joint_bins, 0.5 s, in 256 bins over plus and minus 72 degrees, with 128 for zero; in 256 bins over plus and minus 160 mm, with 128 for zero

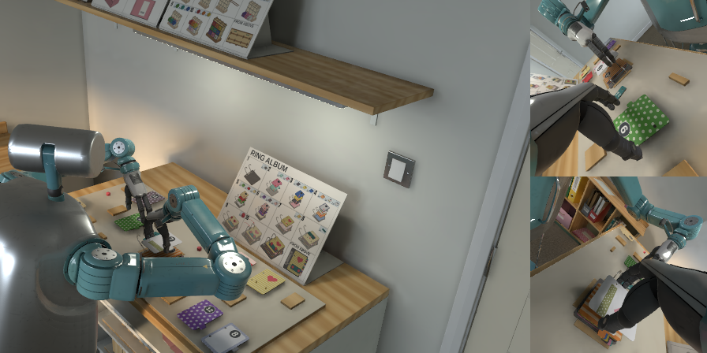R joints 93 32 -69 119 91 -70 -6, 424 -11 76, 0 1 -100, 0 100 1, 72, tips 15 3 125, 21 90 125, 4 91 125. L joints 74 53 -46 105 104 -86 -46, 491 209 51, 0 -1 -100, 4 100 -1, 88, tips 15 5 124, 21 -98 126, 4 -98 126. Torso joints 160. Base. Camera -363 -1175 1005, 65 62 -44, 71 -70 8

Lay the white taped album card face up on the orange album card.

127 128 126 128 124 128 127 154 128 128 128 128 128 128 128 128 128 128 128 128 128 128 128 128 235 128 128 128 128 128 128 128 128 128 128 128 128 128
